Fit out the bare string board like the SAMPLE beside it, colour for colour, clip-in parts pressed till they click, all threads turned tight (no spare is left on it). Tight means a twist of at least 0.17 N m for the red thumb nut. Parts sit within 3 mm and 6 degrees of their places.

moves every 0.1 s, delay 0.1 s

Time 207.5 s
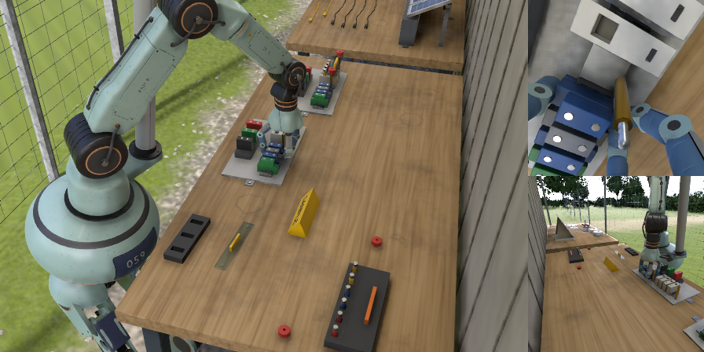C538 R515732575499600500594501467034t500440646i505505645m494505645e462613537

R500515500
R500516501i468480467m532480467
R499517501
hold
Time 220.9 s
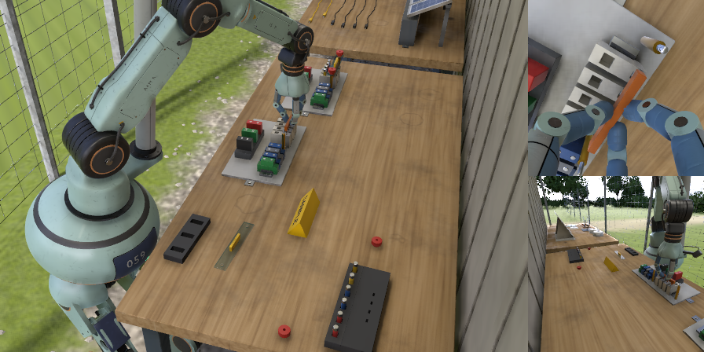C538 R520718600498600503595503470010t500489648i512508647m489508646e462616547

hold
hold
R500500500500500501500
R501501500500500502500
R501502500499500502500
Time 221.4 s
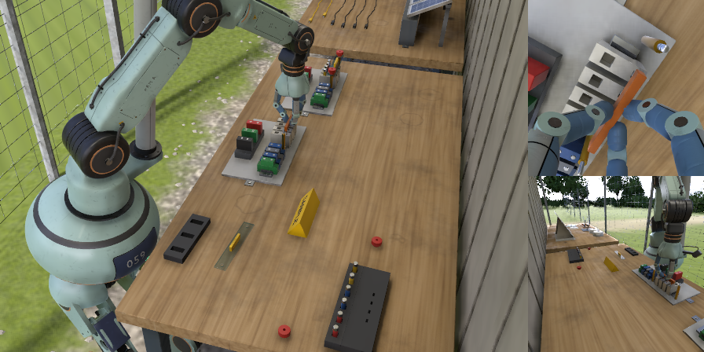C538 R520718600496600503595504470010t500489648i512508647m489508646e463617547

R501503500
R500503501
R500503500
R500503500
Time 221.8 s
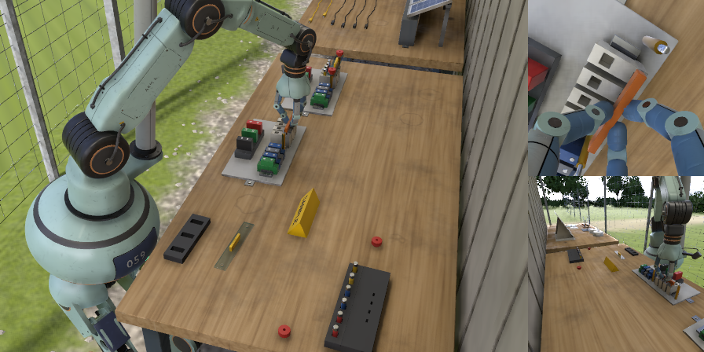C538 R520720600495600502595505470010t500489648i512508647m489508646e464618548

R500503500
R500503500
R500504500
R500504500
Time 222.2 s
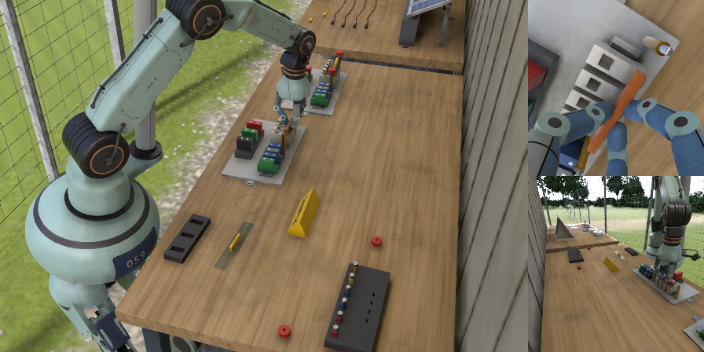C538 R520721600495600502595505470010t500489648i512508647m489508646e464618548

R500503500
R500503500
hold
hold
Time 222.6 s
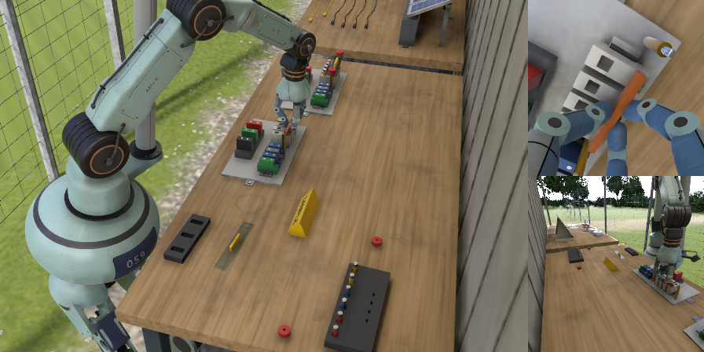C538 R520722600496600502595505470012t500488648i512508647m488508646e464619548

Rt500501499i500499499m499499500
Ri500499500m500499500
R500500500t500499500i501500500m499500500
R500497499t500498500i503501500m497501500
R500491498t500496500i505502500m495502500
R502485495t500487499i510505500m489505500
R509481481500503500500t500489498i507503499m492504500
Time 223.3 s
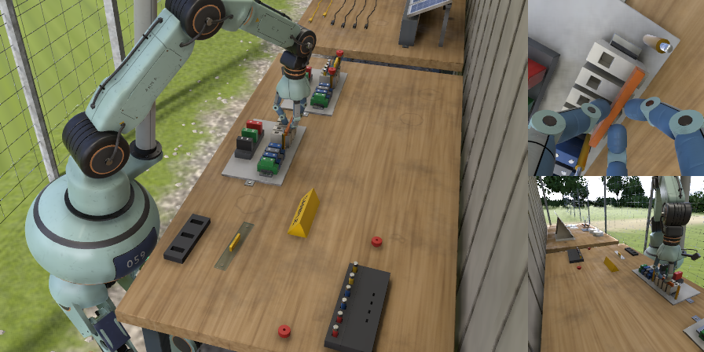C538 R521718599495600502595505470022t500482648i517510647m484510646e463617547

R516481465500505500500t500494499i503501499m497501500
R520489454500508500500
R522498448500511500500t500501500m501499500
R522503447499512500500t500501500
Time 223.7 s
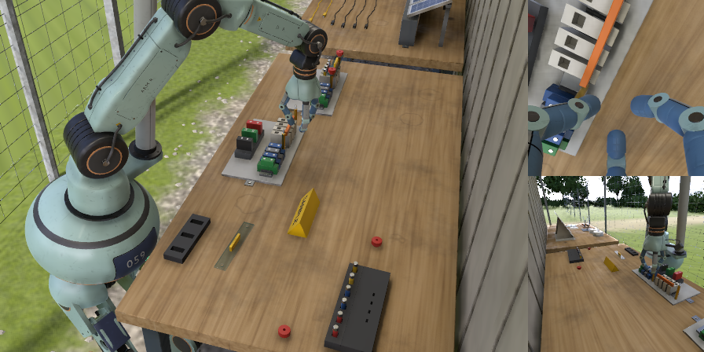C538 R530714577496600503590505457031t500476647i520512646m480512646e464614537

R521504446499513500500
R520503446499515500500
R520503445499516500500
R519503445498516500500
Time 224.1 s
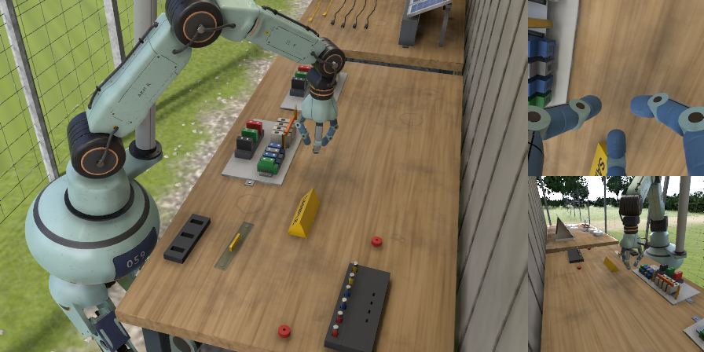C538 R538715553496600503578505438030t500477647i520512646m480512646e466614527

R518504444498517499500
R517504444499517499500
R515503444499517499500
R513503444498517500500
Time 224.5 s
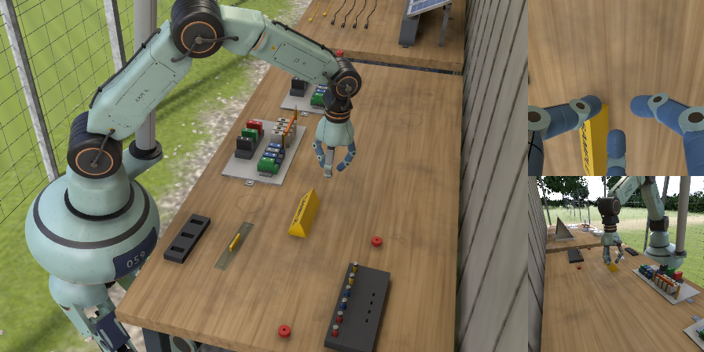C538 R545717528498600503559504420030t500477647i520512646m480512646e468616518

R511503444499517500500
R510503443499517499500
R508503442499516499500
R505503442498514499500
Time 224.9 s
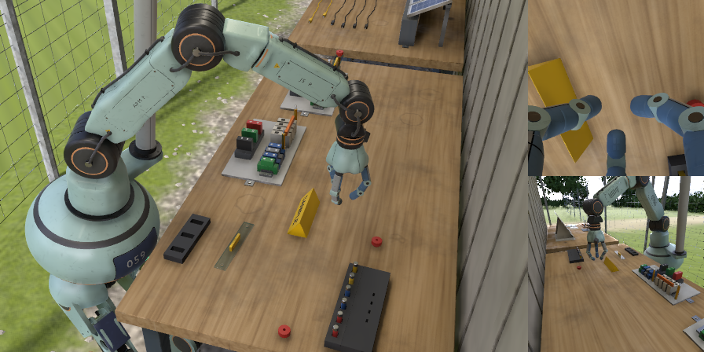C538 R548718506498600502540503409030t500477647i520512646m480512646e470618508

R504503442498514499500
R503503442499513499500
R503503444499510499500
R503503449499508500500
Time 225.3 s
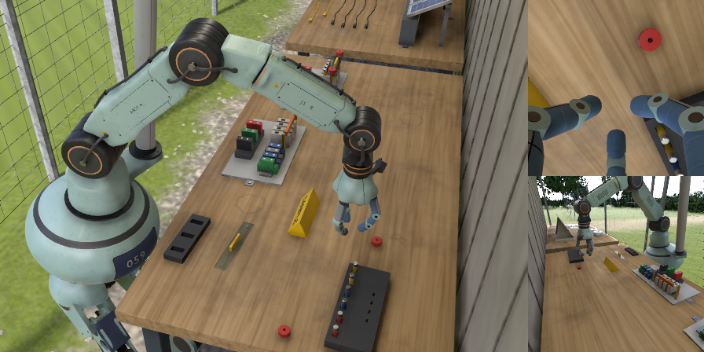C538 R549719481500600501522501403030t500477647i520512646m480512646e471622498

R502502457499505500500
R501502470
R501501481
R501501491
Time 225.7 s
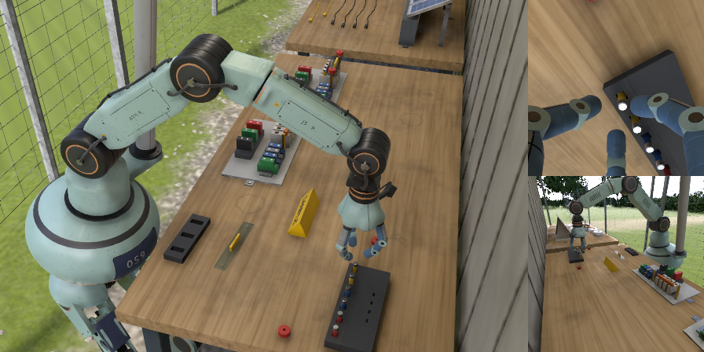C538 R549720467500600501518501402030t500477647i520512646m480512646e472626492

hold
R500500501500501500500
hold
hold
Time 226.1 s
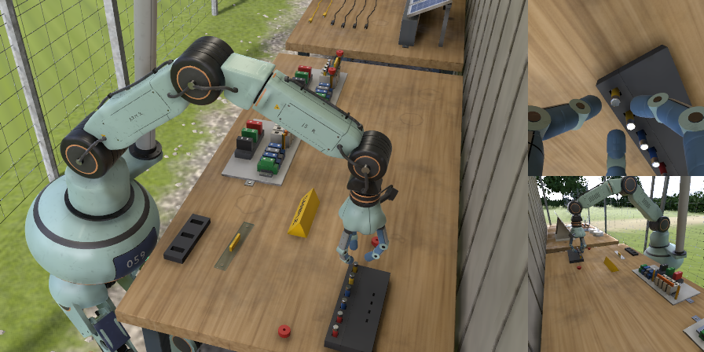C538 R549720466500600501517501401030t500477647i520512646m480512646e472626492

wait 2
R500508500499499500500t500505500i496498500m504498500
R500516500
R500519500i496498500m504497500
R500516500t500503499i496498499m504497499
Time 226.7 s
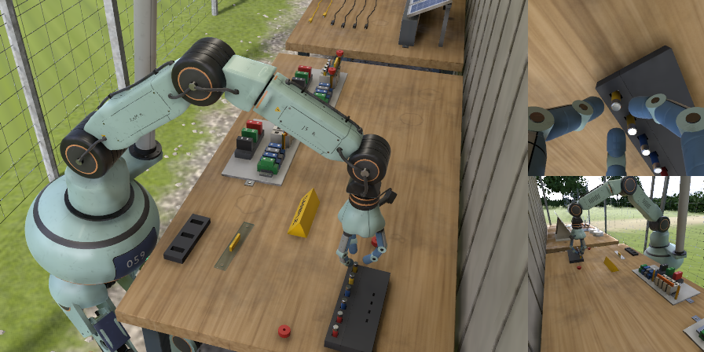C538 R549725466500600500518500402022t500481647i517510646m484510646e474628492

R500509500t500501500i500499500m500499500
Ri500499500m500500501
Ri500500501
hold
Rt500505500i496498500m505497500
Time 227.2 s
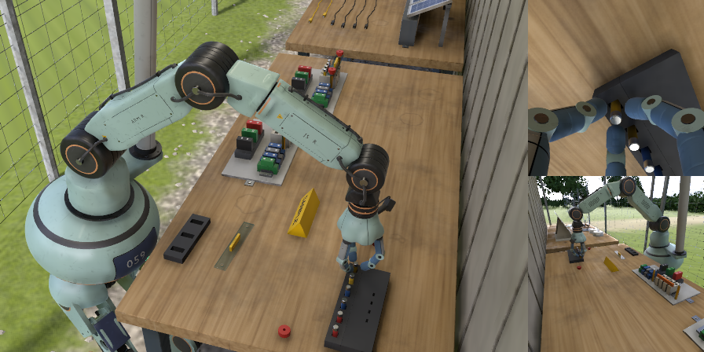C538 R549728466500600500518500402020t500482647i516509647m484509647e474628492

Ri495497500
Rt500505500i495497500m506497499
Rt500505500i495497500m506497499
Rt500505500i495497500m505497500
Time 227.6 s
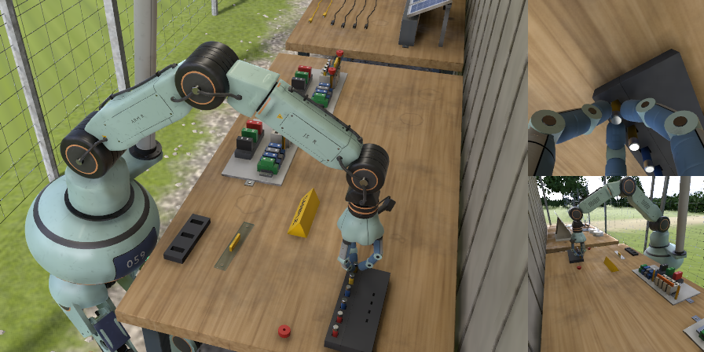C538 R549728466500600500518500402008t500488647i511506647m490506647e474628492

Rt500502499i497498498m503498499
R500501500t500506496i491495494m508495494
Rt500510493i486492490m514492490
Rt500512493i485491490m515492490
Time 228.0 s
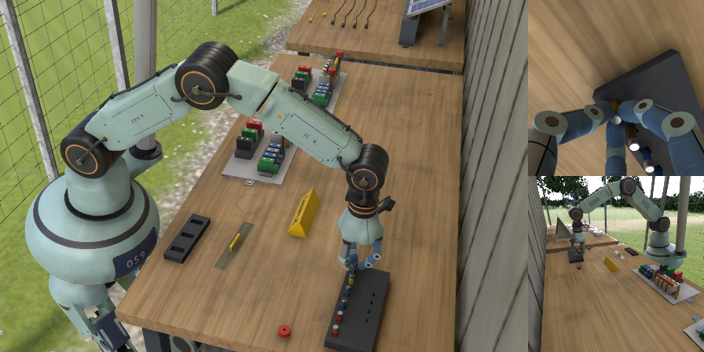C538 R549728466500600500518500402005t500489646i509505646m491505646e474628492

Rt500511494
Ri486492491
Rm514492491
hold
R500500500500498500500
R500499500500488500500
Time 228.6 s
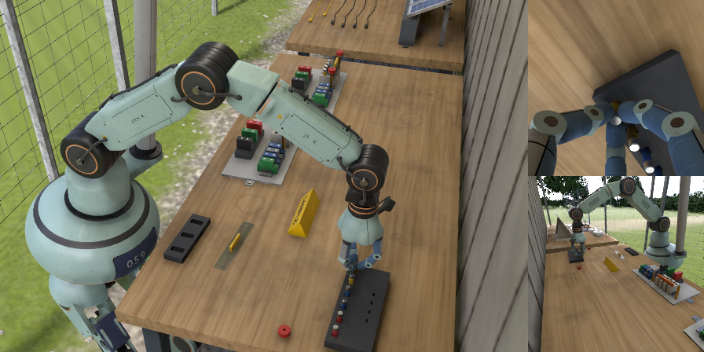C538 R549728466500600500519500402005t500489646i509505646m491505646e474628492

R500498500500476500500
R500497500499461500500
R500496500499451500500
R500495500500447500500
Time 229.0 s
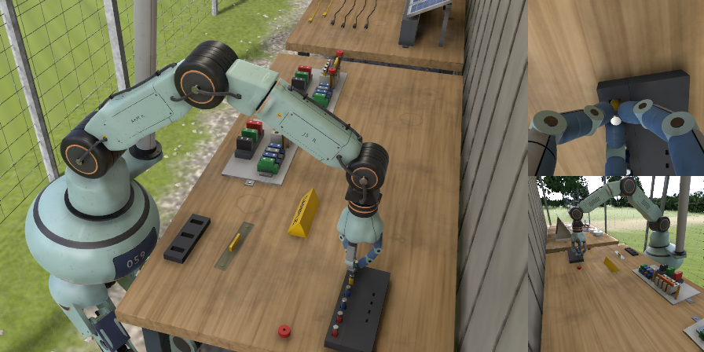C538 R549726466500600500574499433005t500489646i509505646m491505646e474628492

R500494500500448500500
R500493500500457501500
R500493500499467501500
R500496500500481500500
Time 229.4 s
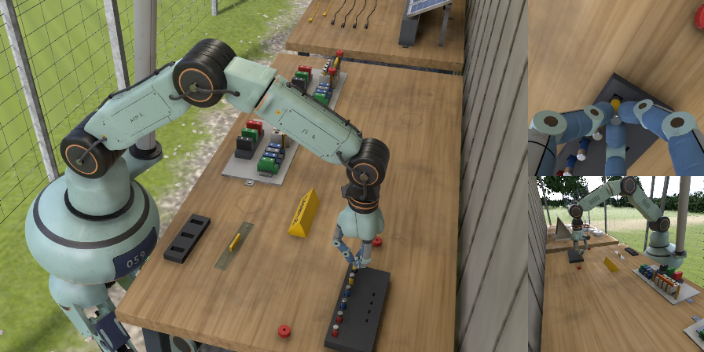C538 R549724466500600500598500481005t500489646i509505646m491505646e473627492

hold
R500500500
hold
R500499500
R500492500
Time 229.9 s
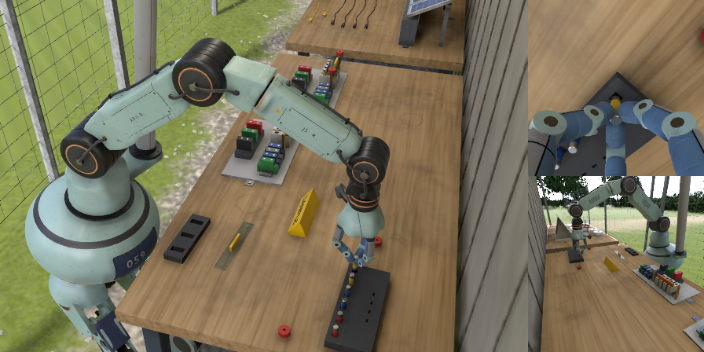C538 R549723466500600500599500487005t500489646i509505646m491505646e473627492

R500483503
R497477519500499500500
R495477538499498500500
R493483551499497500500
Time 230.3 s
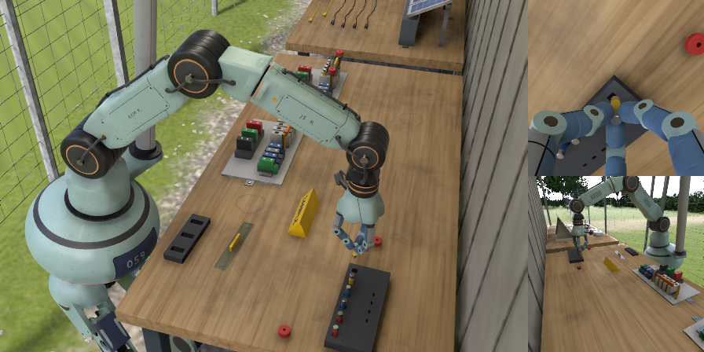C538 R548715474500600500599500488005t500489646i509505646m491505646e470621497

R492491558500496500500
R490495560501495500500
R489495560501495500500
R489494560501495500500
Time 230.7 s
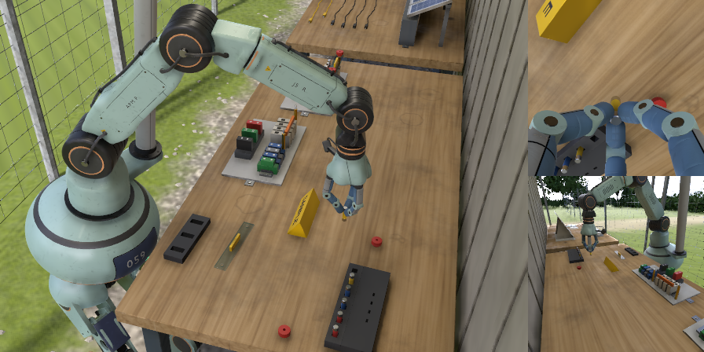C538 R545712500501600499600499495005t500489646i509505646m491505646e465614507

R488494559500494500500
R486495559500494500500
R485495559501494501500
R484494558501494501500
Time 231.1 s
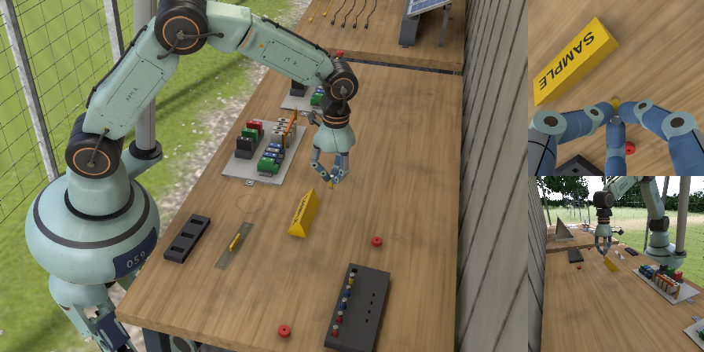C538 R539709530501600499600499505005t500489646i509505646m491505646e460610516

R483495557501494500500
R480495557501494500500
R478494557500494500500
R476494555500494500500
